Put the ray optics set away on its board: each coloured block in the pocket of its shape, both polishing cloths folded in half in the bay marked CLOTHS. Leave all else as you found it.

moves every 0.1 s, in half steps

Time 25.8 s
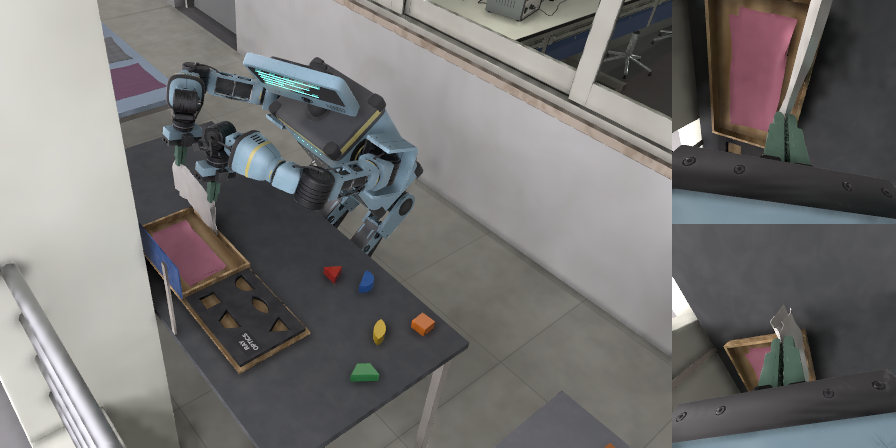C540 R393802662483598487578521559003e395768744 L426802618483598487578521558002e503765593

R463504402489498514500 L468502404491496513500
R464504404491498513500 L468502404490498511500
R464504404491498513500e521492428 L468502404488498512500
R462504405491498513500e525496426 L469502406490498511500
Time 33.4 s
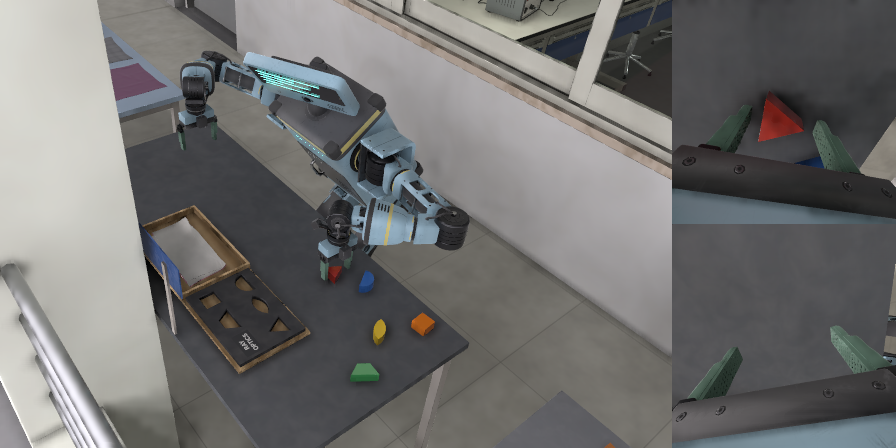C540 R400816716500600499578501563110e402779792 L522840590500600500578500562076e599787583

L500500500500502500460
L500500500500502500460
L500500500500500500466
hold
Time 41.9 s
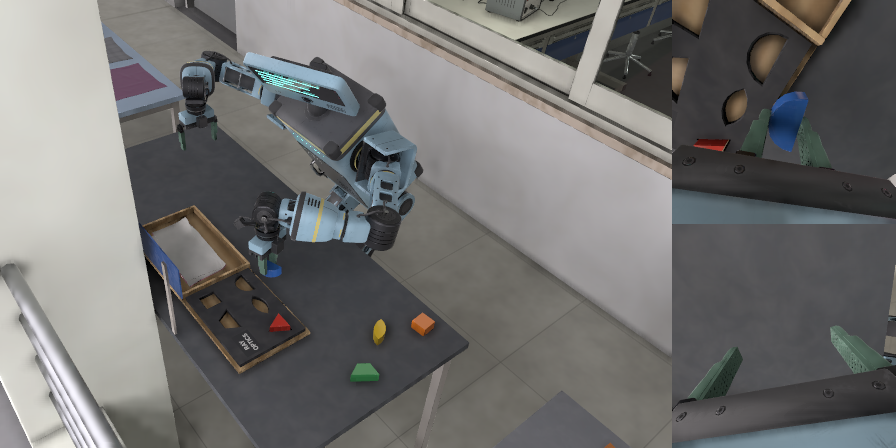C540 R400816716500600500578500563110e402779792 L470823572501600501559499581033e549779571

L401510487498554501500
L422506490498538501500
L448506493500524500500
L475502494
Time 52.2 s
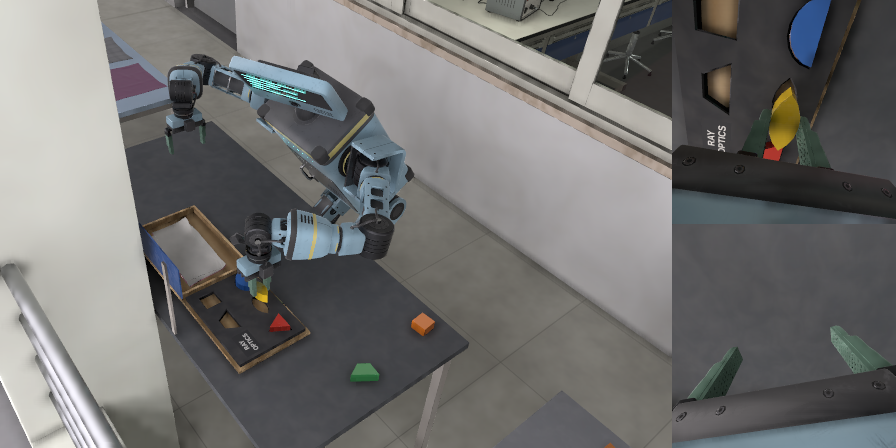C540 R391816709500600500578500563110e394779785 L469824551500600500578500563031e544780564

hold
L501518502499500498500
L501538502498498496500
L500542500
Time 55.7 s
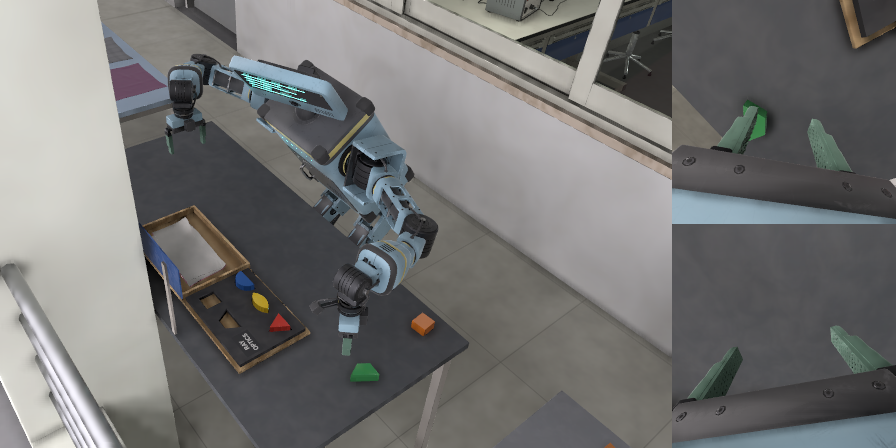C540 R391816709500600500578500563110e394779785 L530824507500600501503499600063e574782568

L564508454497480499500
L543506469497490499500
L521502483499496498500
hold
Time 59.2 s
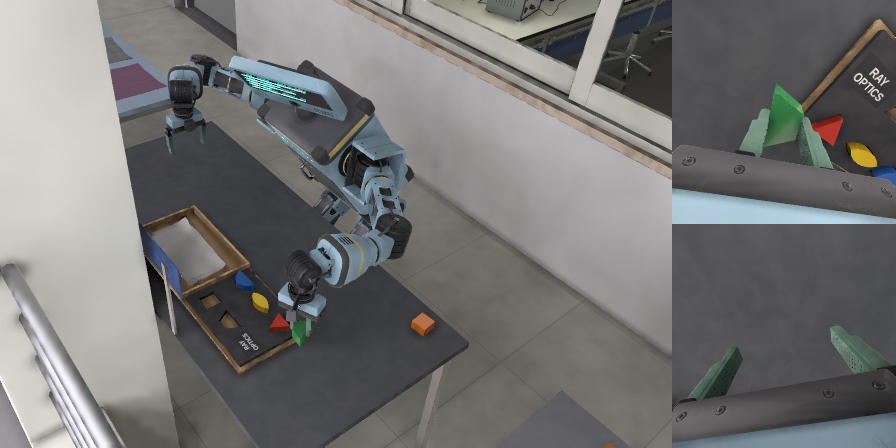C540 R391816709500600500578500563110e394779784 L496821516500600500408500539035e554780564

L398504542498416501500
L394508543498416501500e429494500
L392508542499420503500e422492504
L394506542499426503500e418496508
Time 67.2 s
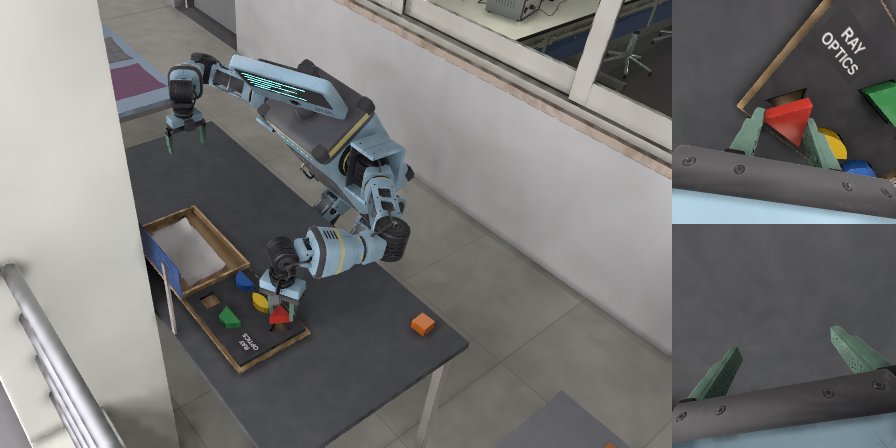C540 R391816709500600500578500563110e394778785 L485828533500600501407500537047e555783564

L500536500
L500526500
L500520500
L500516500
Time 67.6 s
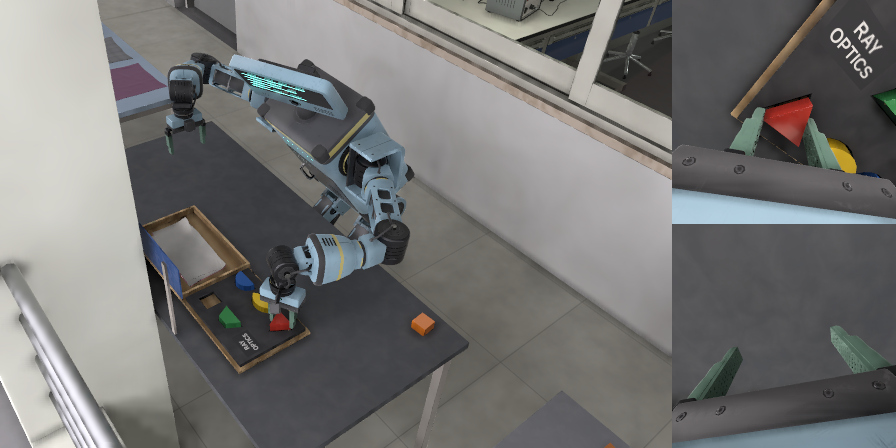C540 R391816709500600500578500563110e394778785 L486835533500600501407500538047e555785564

L500516500
hold
L500502500
hold
hold
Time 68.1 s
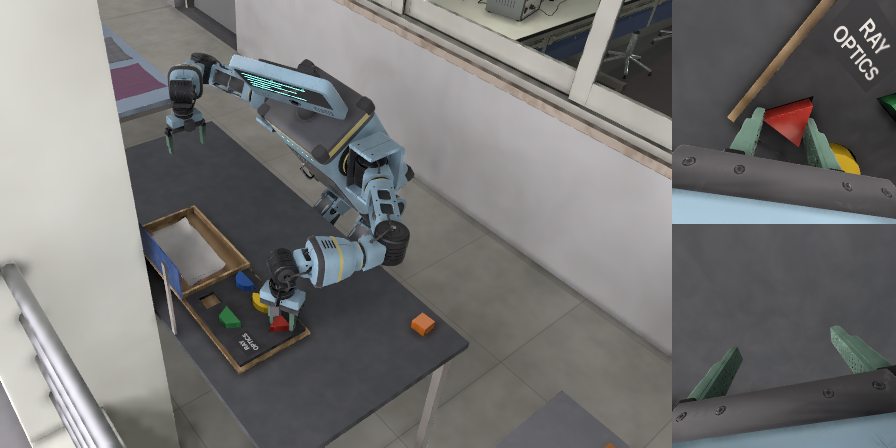C540 R391816709500600500578500563110e394778785 L486837533500600501407500537047e555786564

L500500500500500500517
hold
hold
hold
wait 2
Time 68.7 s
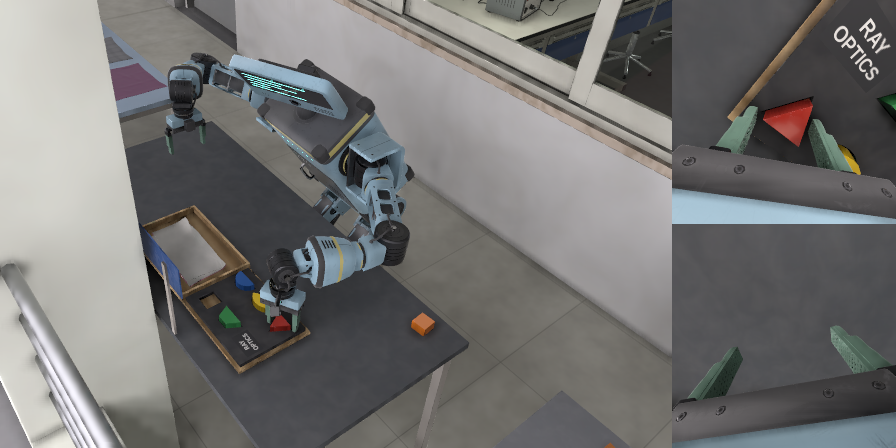C540 R391816709500600500578500563110e394778785 L486837533500600501407500537064e555786564

L500476500
L505452502
L533440504500502500500
L563444506500504500500
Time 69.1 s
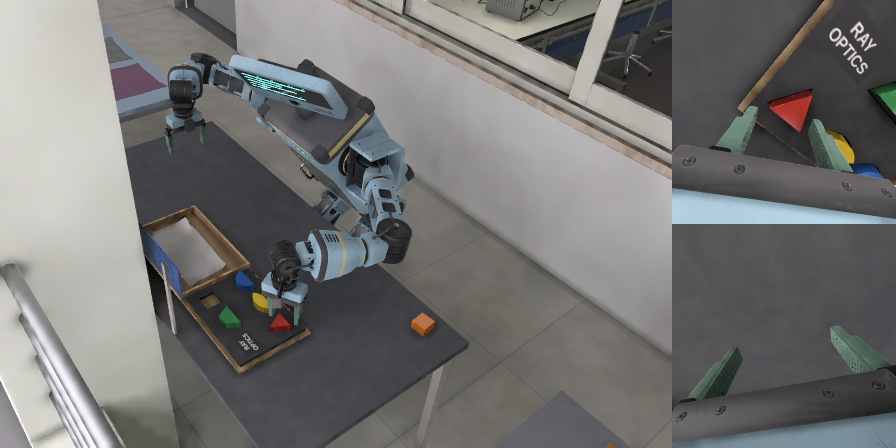C540 R391816709500600500578500563110e394778785 L488828533500600501408500538064e558784564

L590462508500508500500
L604482510502510499503
L611494509502512499500
L611496509500514500500
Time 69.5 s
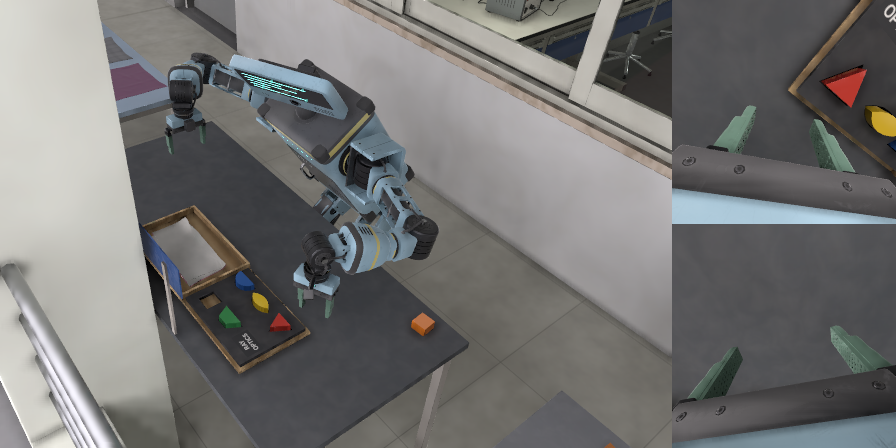C540 R391816709500600500578500563110e394778785 L510823535500600501411500545067e577784570

L611494509500516500500
L610494512501516497504
L610500512501516497500e579512549
L611504509500516500503e574516553
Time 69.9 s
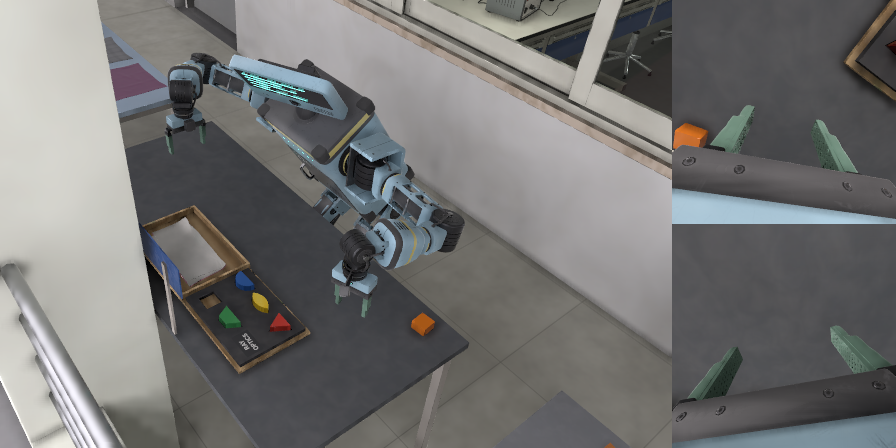C540 R391816709500600500578500563110e394778785 L534822537500600500417500555071e596785580

L611504509500514500500e569518556
L610506512502514499500e563514559
L610510512502514499500e555510560
L609510510500514500500e553496566
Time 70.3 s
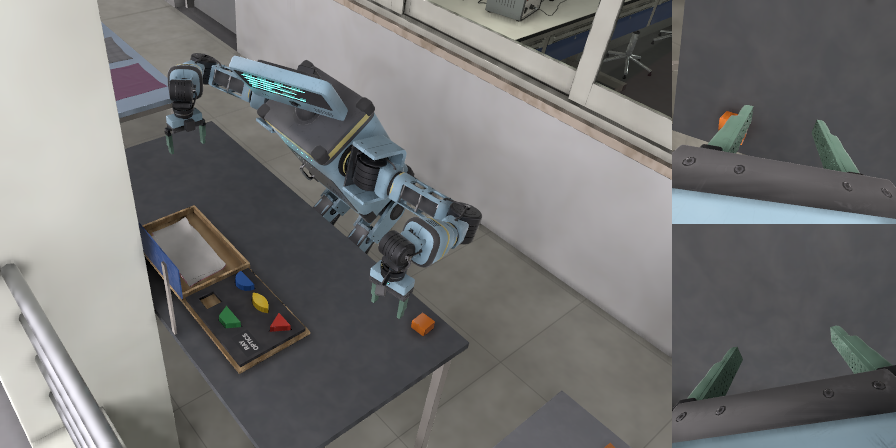C540 R391816709500600500578500563110e394778785 L559823540500600500424499564074e610788593

L608510509500512500500e550482567
L602508509499510498500e541468563
L579504507499506498500e526472545
L551502505500504500500e516488528
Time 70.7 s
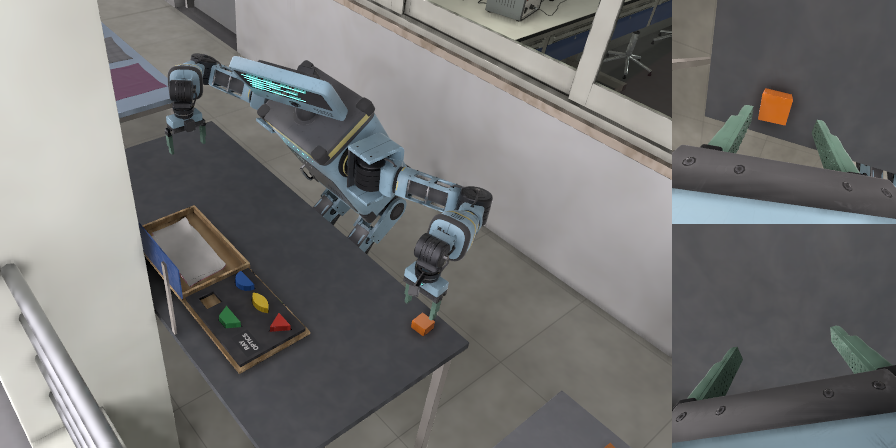C540 R391816709500600500578500563110e394779785 L580825542500600500429500570074e619783607

L526502503
hold
hold
hold
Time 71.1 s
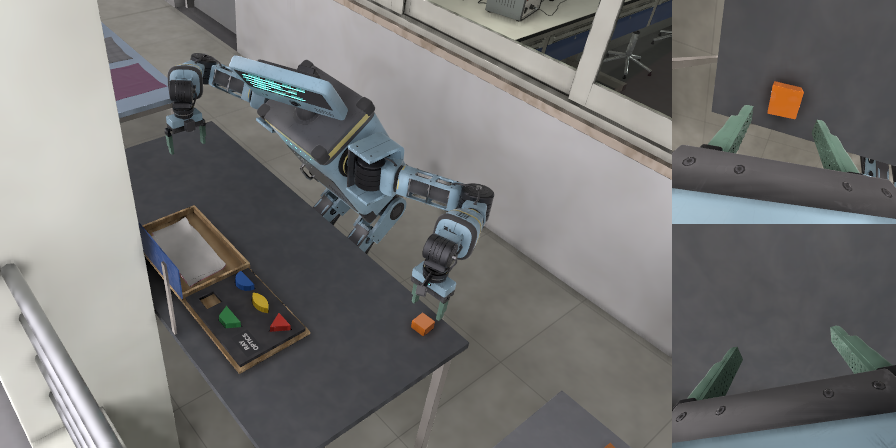C540 R391816709500600500578500563110e394778785 L583825542499600500429500571074e620783609

L496518497
L496540495
L496554497
L499556498
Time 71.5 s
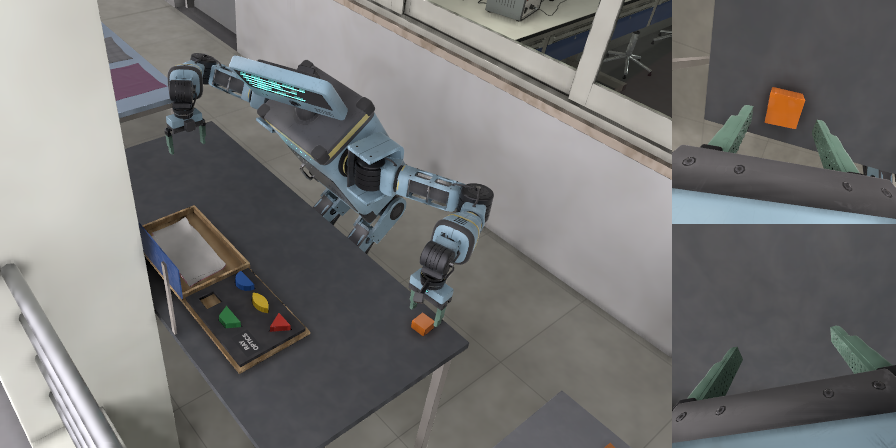C540 R391816709500600500578500563110e394778785 L583831541500600500429500571074e620783608

L500544500500502500500e500508500
L500530500e500508500
L500514500e500504500
L500504500
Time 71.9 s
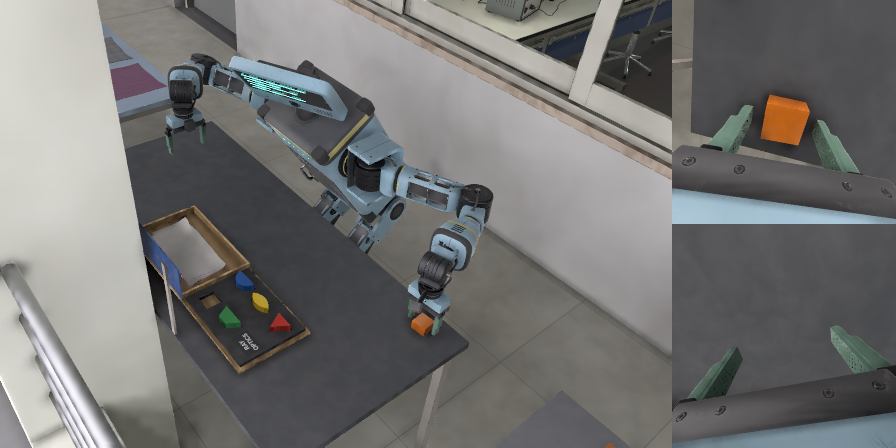C540 R391816709500600500578500563110e394778785 L582840541500600500430499571074e620785609

hold
hold
L500500500500500500460
L500500500500500500460
L500500500500500500468
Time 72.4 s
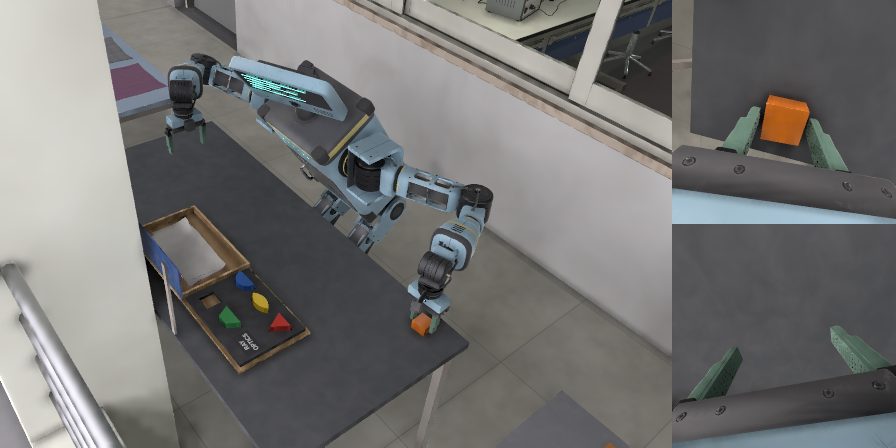C540 R391816709500600500578500563110e394778785 L582840541499600500430500571050e620785609

hold
hold
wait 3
L500476500
L496448500
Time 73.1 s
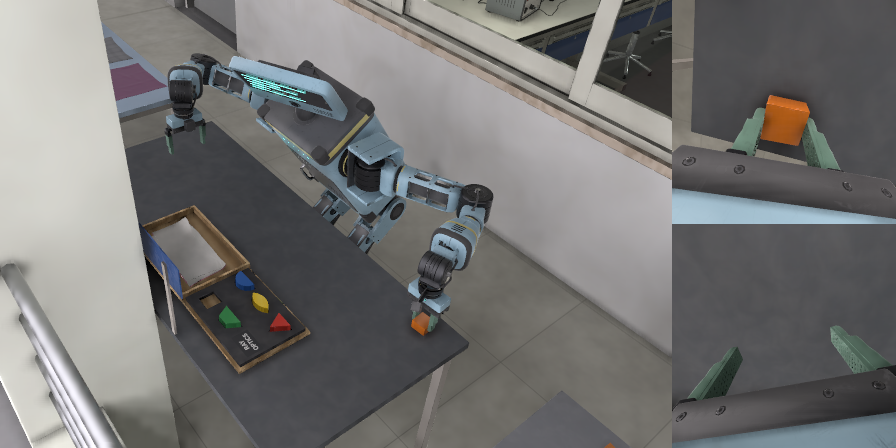C540 R391816709500600500578500563110e394778785 L582838541499600500430500571045e620784609

L479428501
L453422504e485498474
L421446506e476502458
L397476507500502500500e466500447
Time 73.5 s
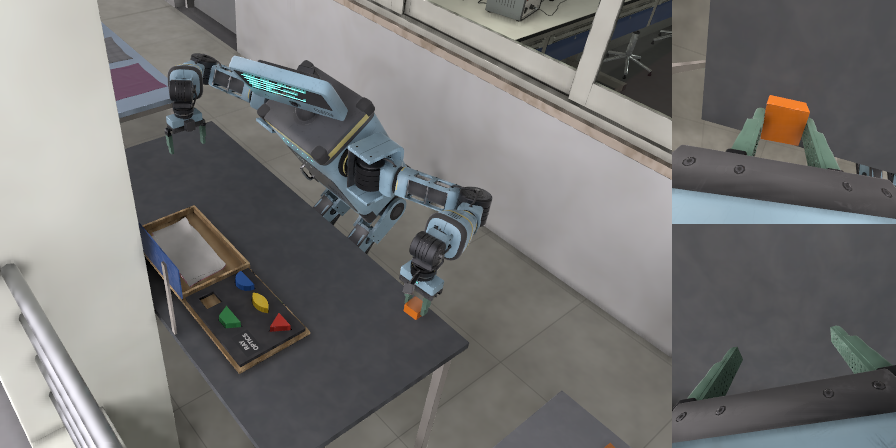C540 R391816709500600500578500563110e394778785 L573823542500600500430500571045e617783603

L386492507e463502445
L383496511500502500500e453506438
L383496511
L384498508501502502500
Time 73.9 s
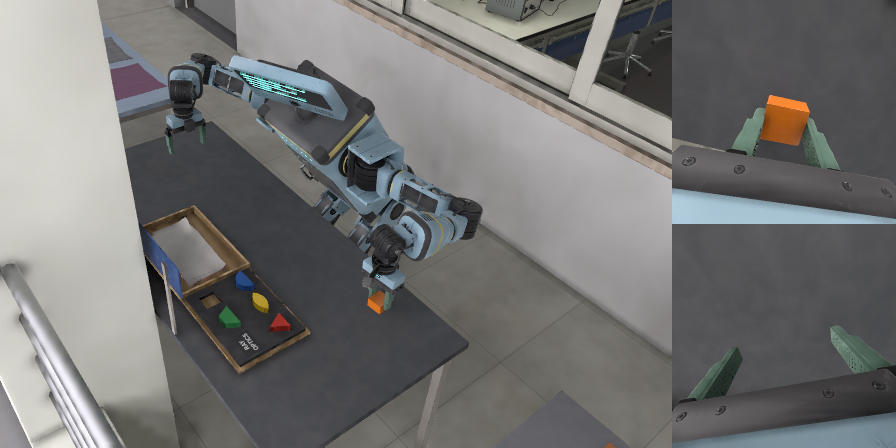C540 R391816709500600500578500563110e394778785 L547822544501600500431500572045e607784590

L384496508501504502500
L385496510
L385496510498502501500
L385496510498504501500
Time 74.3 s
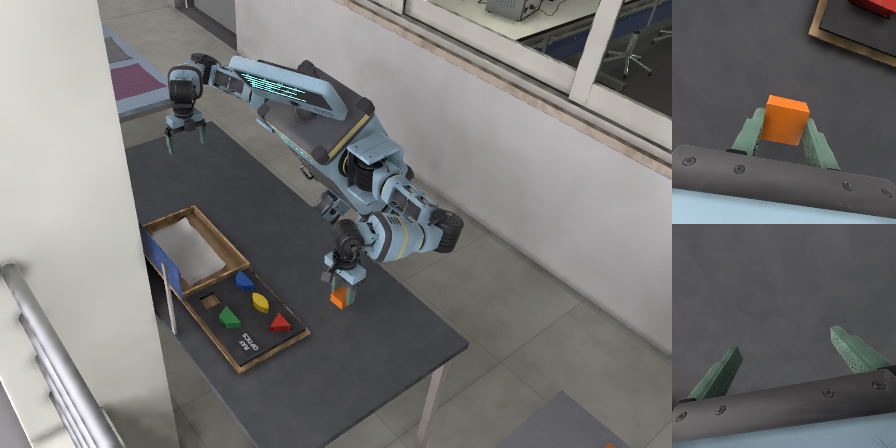C540 R391816709500600500578500563110e394778785 L522821547500600500432500574045e590785576

L385498510
L384500508500504500500
L385502510e399500464
L385504510501502502500
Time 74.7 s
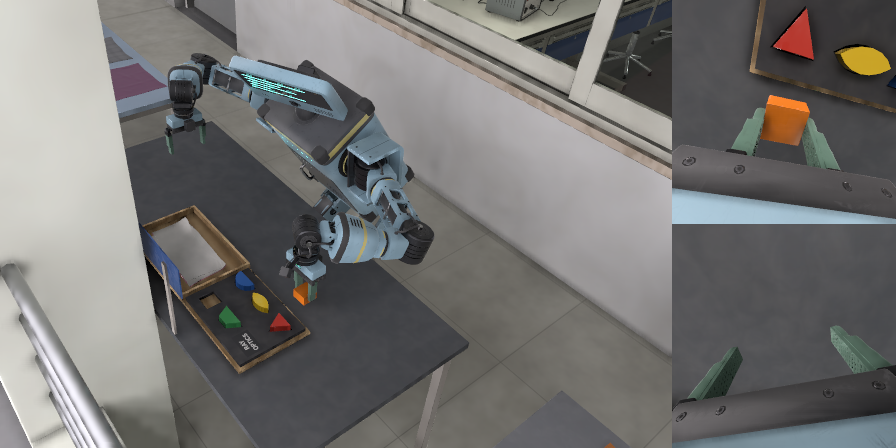C540 R391816709500600500578500563110e394778785 L497822549501600500434500575045e568787567

L387504509499502503500
L387506509498504501500
L385506510
L385506510500502500500
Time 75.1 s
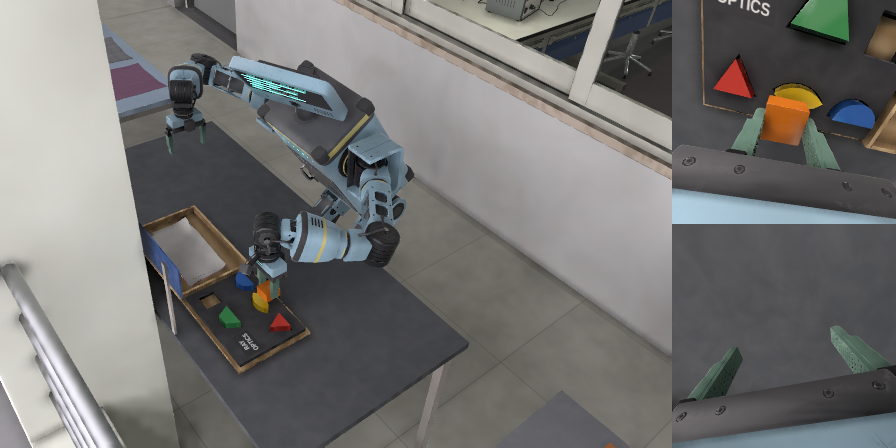C540 R391816709500600500578500563110e394778785 L475823551500600500436500577045e545787564

L386504512e392492511
L388504511498502501500e394488519
L390504510498504501500
L395506508
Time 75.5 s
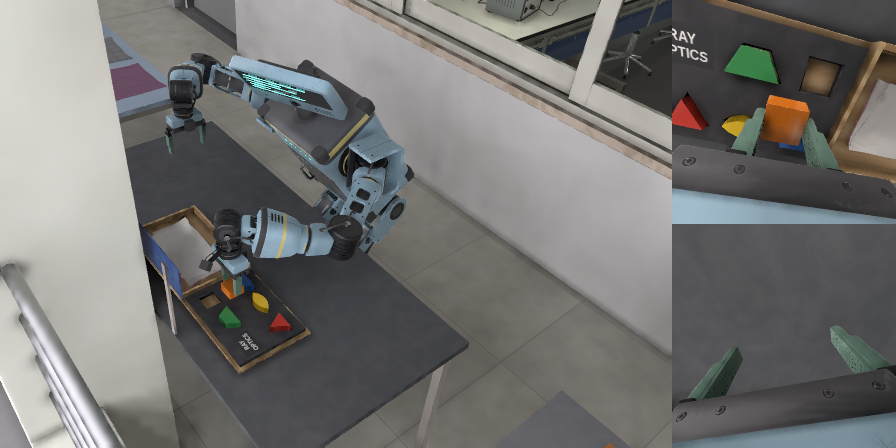C540 R391816709500600500578500563110e394778785 L447824553501600500437500578045e520785568

L418504505
L446502503
L474500501
hold
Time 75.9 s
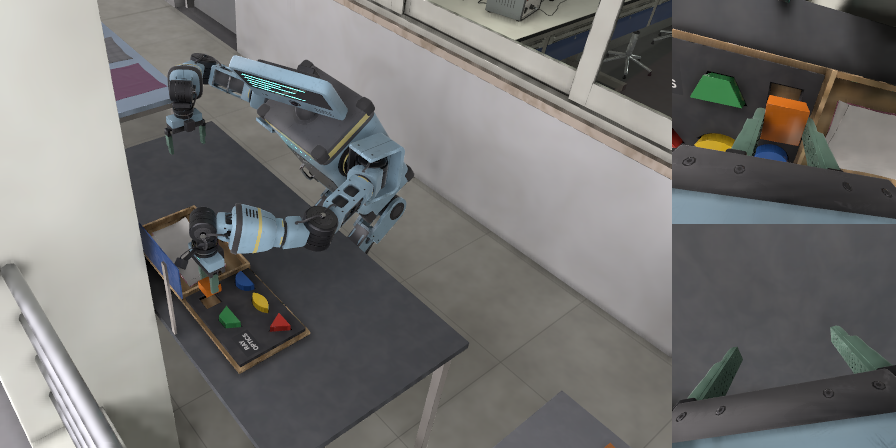C540 R391816709500600500578500563110e394778785 L433825555500600500437500578045e506784574

hold
hold
L499520498502500499500
L498538496
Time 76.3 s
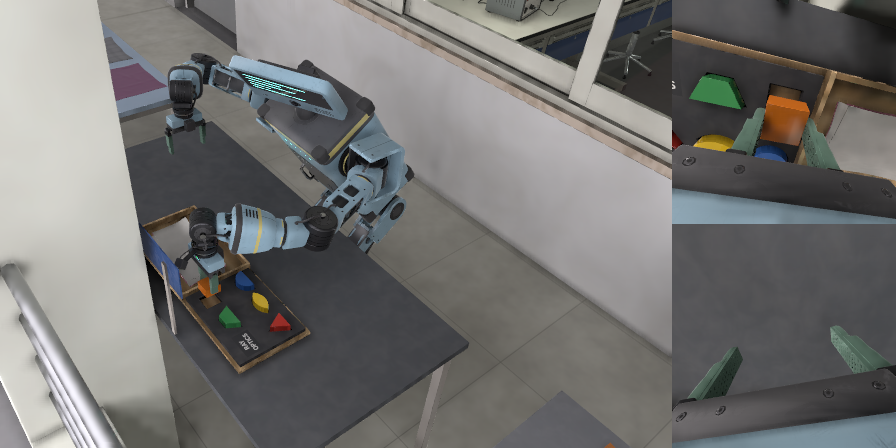C540 R391816709500600500578500563110e394778785 L433826554500600500437500578045e506785574

L498542496502500499500
L499534498
L500526500
L500520500
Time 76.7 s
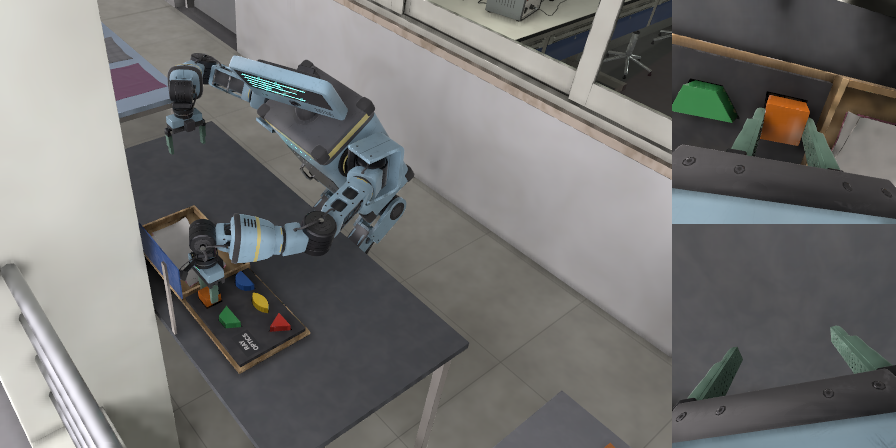C540 R391816709500600500578500563110e394778785 L433834554501600501437500578045e506789574

L500518500
L501516502
L500508500
hold
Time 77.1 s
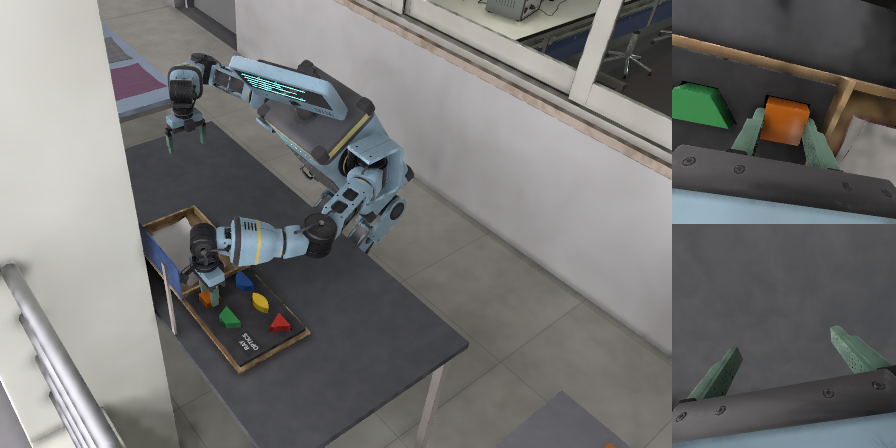C540 R391816709500600500578500563110e394778785 L433837554501600501437500578045e507791573

hold
hold
L500502500499500498517
hold
hold
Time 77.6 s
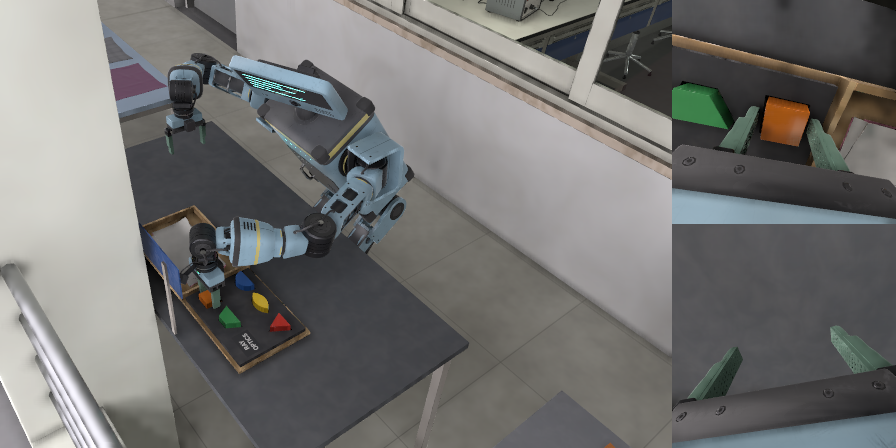C540 R391816709500600500578500563110e394778785 L433837554501600501437500578062e506791574

hold
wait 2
L500474500
L501446502e500470500
L502416504501500502500e500452500
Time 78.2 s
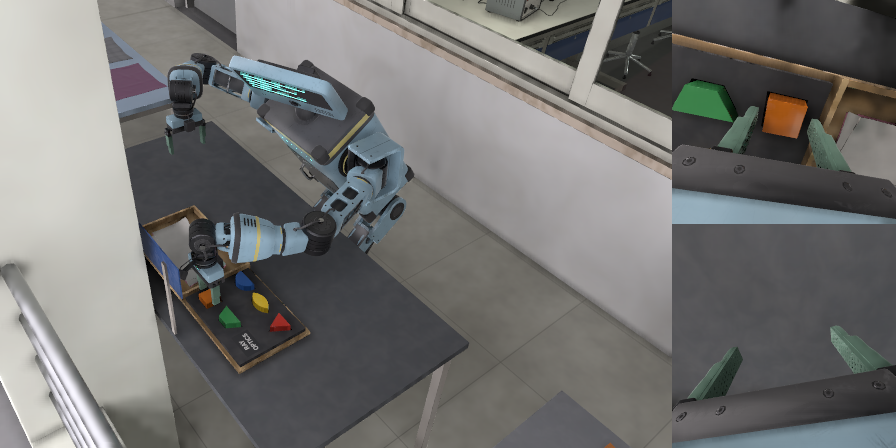C540 R391816709500600500578500563110e394778785 L433832554501600500438500578062e506788574

L512404506502500499509
L543418517500500500500
L577446532498500501516e588474462
L598468540e612470460
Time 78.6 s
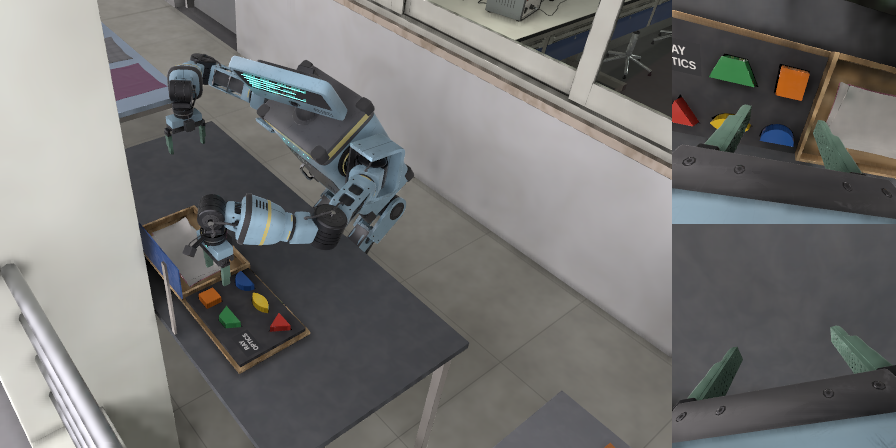C540 R391816709500600500578500563110e394779785 L442814558501600500438500578085e515779570

L606486545503500501516e613480468
L606496547503500501500e611496476
L606500547500500500510
L606506547
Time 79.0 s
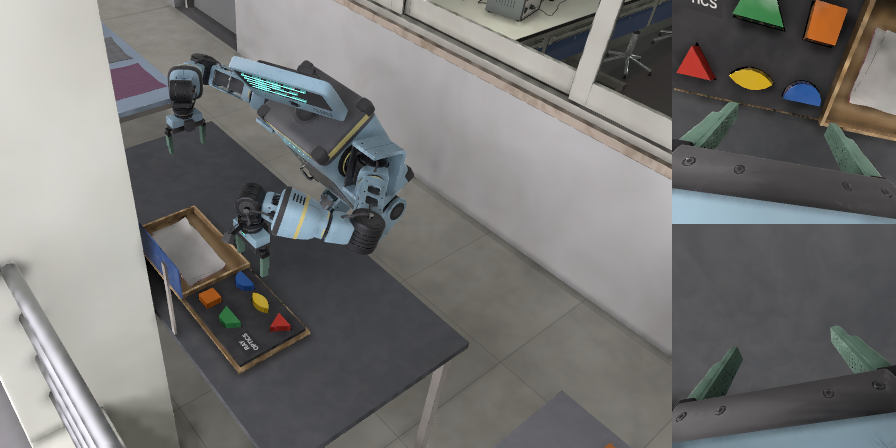C540 R391816709500600500578500563110e394779785 L463812566500600500438500578108e540778564

L606510547
L605514548
L598514544502500499500
L578512534e577506512
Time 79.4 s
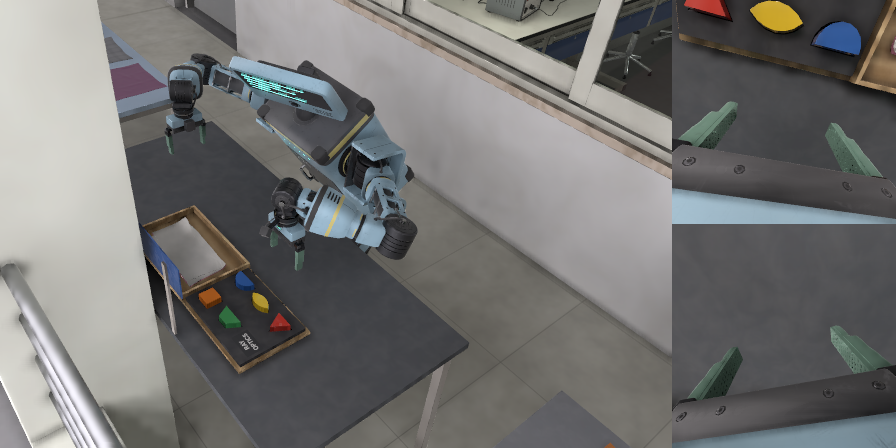C540 R391816709500600500578500563110e394779785 L488815578500600499438500578110e561781565

L553508523e553502510
L527506514e527502505
Le509502500
hold
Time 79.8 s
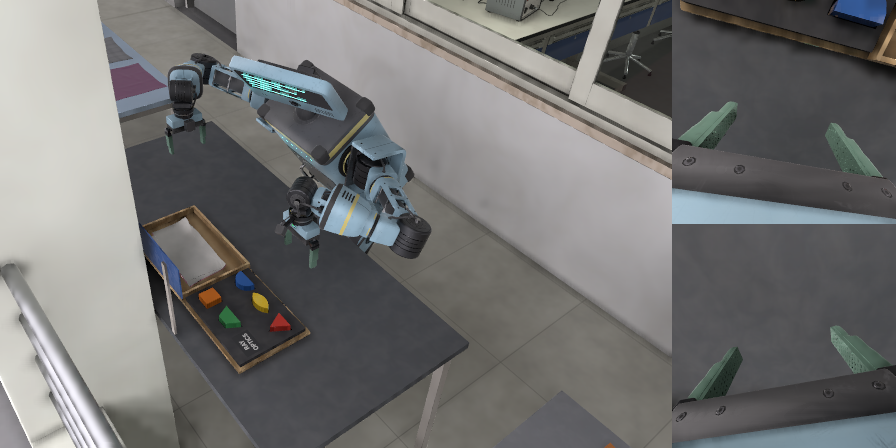C540 R391816709500600500578500563110e394778785 L495816581500600500438500578110e568781567

L500500500500500500500
hold
hold
hold
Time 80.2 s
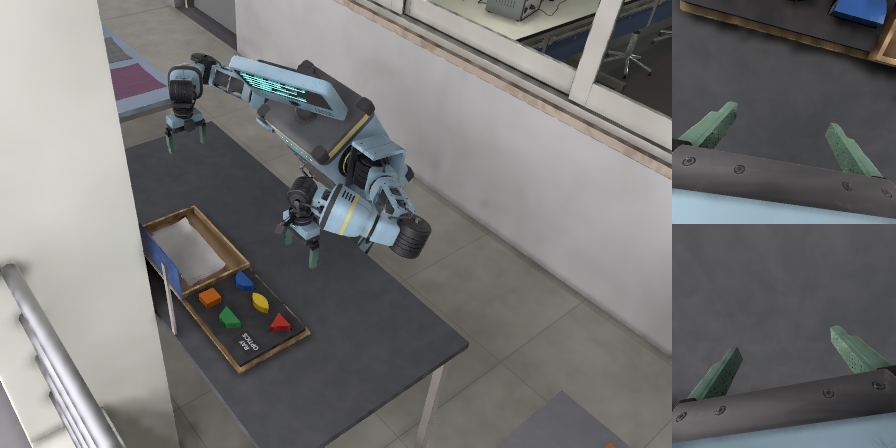C540 R391816709500600500578500563110e394778785 L495816581500600500438500578110e568781567

hold
hold
hold
hold
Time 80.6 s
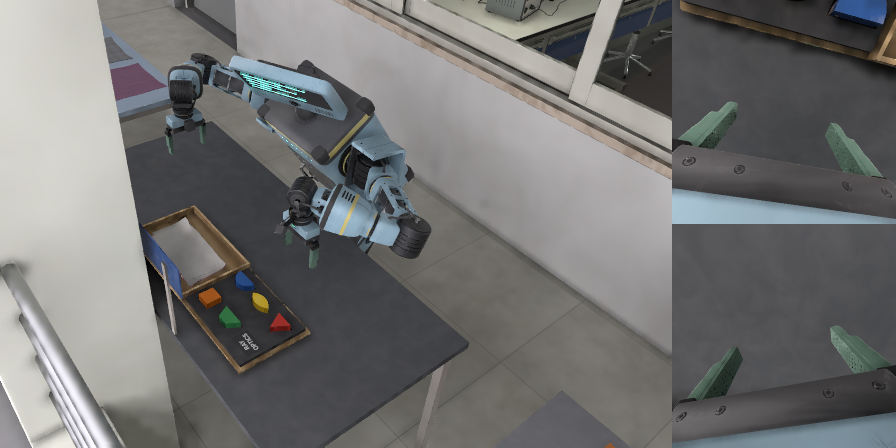C540 R391816709500600500578500563110e394778785 L495816581500600500438500578110e568781567

done
